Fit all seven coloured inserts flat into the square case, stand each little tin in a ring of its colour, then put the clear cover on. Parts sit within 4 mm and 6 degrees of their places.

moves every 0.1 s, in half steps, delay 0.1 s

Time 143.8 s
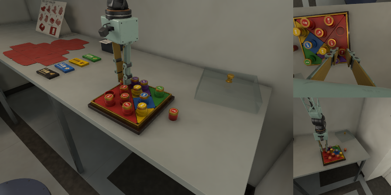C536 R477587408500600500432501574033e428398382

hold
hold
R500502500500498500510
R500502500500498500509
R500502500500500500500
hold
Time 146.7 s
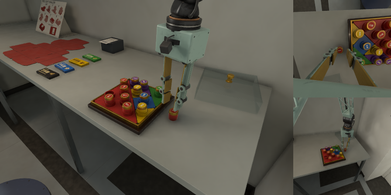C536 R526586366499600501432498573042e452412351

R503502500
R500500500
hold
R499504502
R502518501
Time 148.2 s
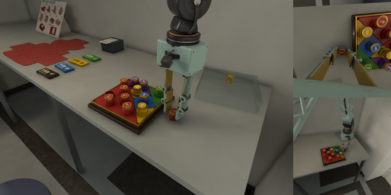C536 R527595366501600500432501573042e455417353

hold
hold
hold
R500498500500500500494
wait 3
R500490500
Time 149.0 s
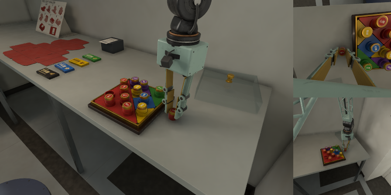C536 R527595366501600500432501573033e455417353

R500476500
R498448499
R494428501
R476422510499496502500
R452434519499492502500
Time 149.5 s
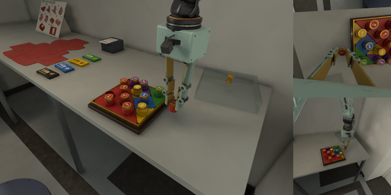C536 R526583366502600500432501573033e450410352

R418458532499486502500
R389478541500482503500
R376494546500480503500
R373498546499480504500
R373500549501480506500
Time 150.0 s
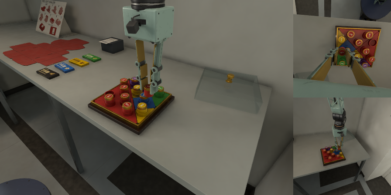C536 R501575376503600500422503563033e434395357

R374502547500480507500
R378508545500480507500
R391516542501482506500
R418530532501488506500
R446538520501492506500
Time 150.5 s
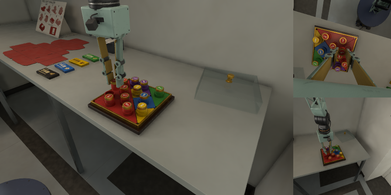C536 R470577388503600499412503548033e420387367

R474534508
R490520503502498504500
R498508499
hold
hold
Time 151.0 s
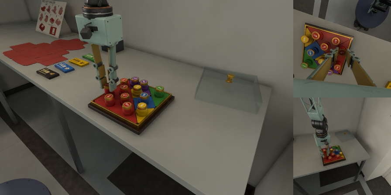C536 R465583390500600500411500546033e422389371

hold
R503500502
hold
R503504502
R502508501
R500512500
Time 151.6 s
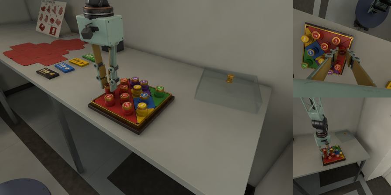C536 R465583390500600500411500546033e423390371

R498514499
R500514500
R500514500
R500510500
hold
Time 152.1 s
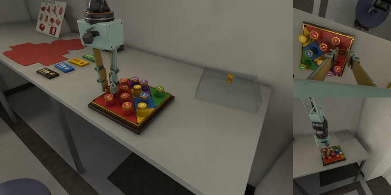C536 R465587390500600500411500546033e425392372

hold
R500500500500500500510
R500500500500500500509
hold
hold
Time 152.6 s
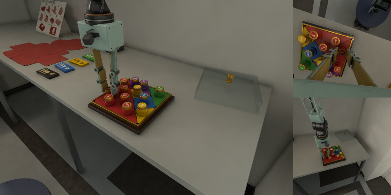C536 R465587390500600500411500546042e426393372

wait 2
R500488500
R500472500
R500448500
R503434502
R519438504500502500500
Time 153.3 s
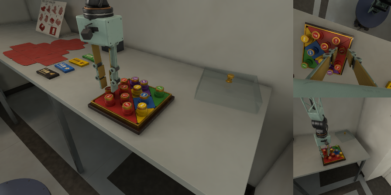C536 R465582390501600500411501546042e422389371

R546458508500506500500
R584482514500510500500
R614494520502514501500
R630502525503516500500
R634502526502516497500
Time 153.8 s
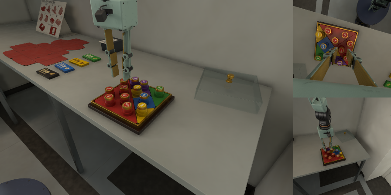C536 R481571393501600500414500551042e421388368

R633500524504516495500
R636502524505516494500
R636502524506516492500
R634502526507516490500
R636502524505516489500
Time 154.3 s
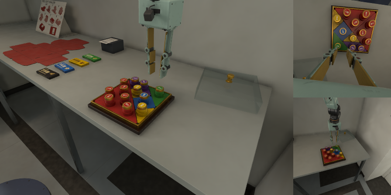C536 R516571399500600502423499563042e438402368

R636502524505516489500
R636502524507516487500
R636502524507516487500
R636502524505516489500
R634502526505516489500
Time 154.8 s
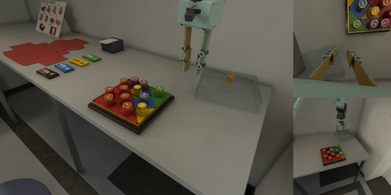C536 R551571405505600506433499574042e454420370

R633502524504514491500
R628504524504514491500
R615510522504514491500
R594514516504512491500
R563512511
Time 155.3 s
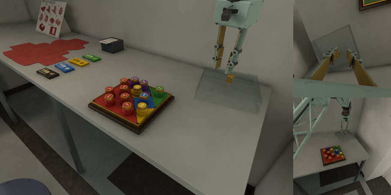C536 R583571411508599507443499582042e470448372

R534512507501504491500
R514504505
hold
hold
hold
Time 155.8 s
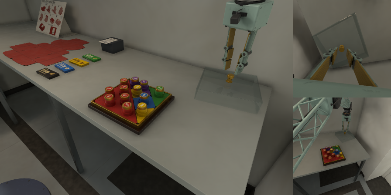C536 R592573412512599507446500584042e474458373

R504506501500500500500
R507512500
R507526500
R503536500
R503534500
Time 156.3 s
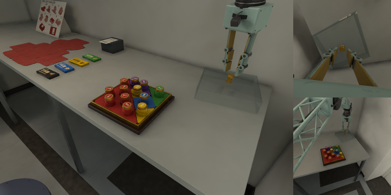C536 R593576412512599507446500584042e475460373

R500526500
R500514500
hold
hold
hold
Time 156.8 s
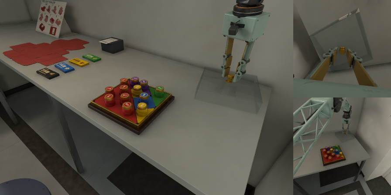C536 R594581412512599507446500584042e475463373

R500500500500500500475
hold
hold
hold
hold
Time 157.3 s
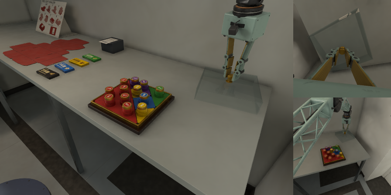C536 R594581412512599507446500584027e475463373

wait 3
R500490500
R496476499
R476446495
R455422490500502500500
R431416482500504500500
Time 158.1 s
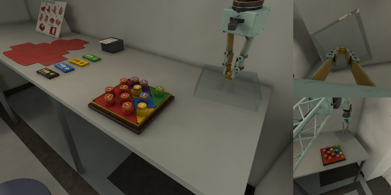C536 R591575412513599507446501584027e474458373

R416434479499504502500
R405454478499504504500
R391466473498506506500
R379478469497506508500
R370488468497506508500
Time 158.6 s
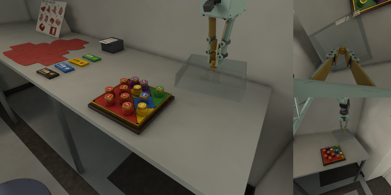C536 R563562405516598508451501587027e453418368

R370494468499506509500
R369498470499506509500
R367498468499506509500
R367498468497506508500
R369498470497506508500
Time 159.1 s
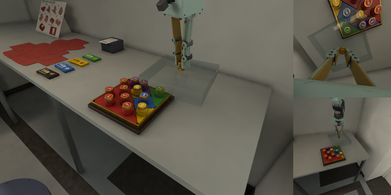C536 R532561397517598507456501590027e437400364

R367498468496506509500
R370498468499506509500
R379500469499506509500
R389502472497506508500
R418512480497504508500
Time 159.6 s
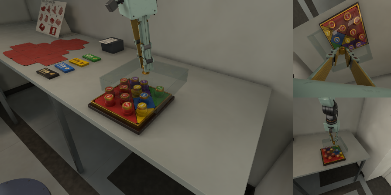C536 R498561389516598506461501592027e420384361

R447524489
R476540495
R493544500
R502534501
R500516500
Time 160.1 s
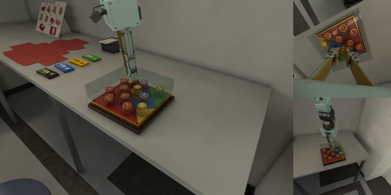C536 R488570387513599505462500593027e419384362

hold
hold
hold
R504498501
R503498502500502500500
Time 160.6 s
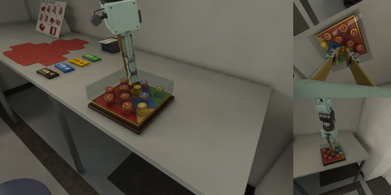C536 R488571387513599505462500593027e421386362

R502502501
R500506500
R500512500
R500514500
R500512500
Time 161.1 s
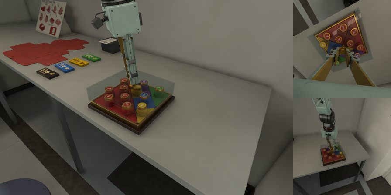C536 R489574387513599505463500593027e422387363

R500512500
R500510500
R500508500
hold
hold
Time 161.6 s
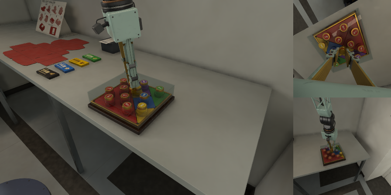C536 R489577387514599505463501593027e425389364

hold
R500502500500500500515
hold
hold
hold
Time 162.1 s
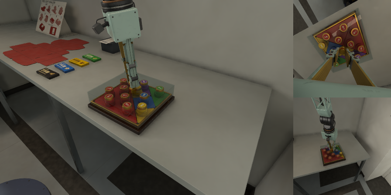C536 R489577387513599505463500593030e425389364

hold
hold
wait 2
R500486500
R500468500
R500440500
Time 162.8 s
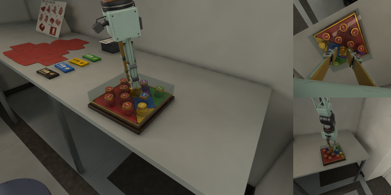C536 R489575387514599505463500593042e424389364

R500422500
R498410499
R498410499
R500428500
R502450501
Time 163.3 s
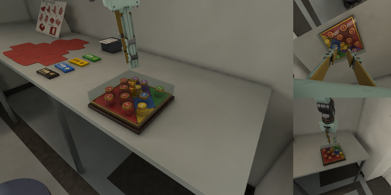C536 R489554387514599505463500593042e410378359

R502476501
hold
hold
hold
hold
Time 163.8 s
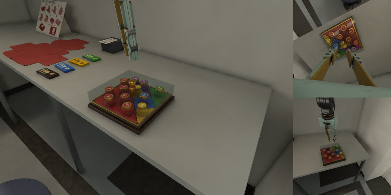C536 R489549387513599505463500593042e406375357

hold
hold
hold
hold
hold
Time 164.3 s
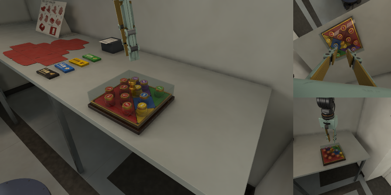C536 R489549387513599505463500593042e406375357

hold
hold
hold
hold
hold
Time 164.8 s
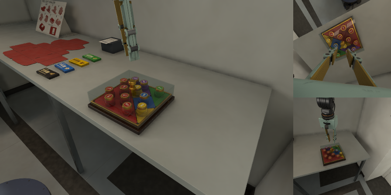C536 R489549387513599505463500593042e406375357

done
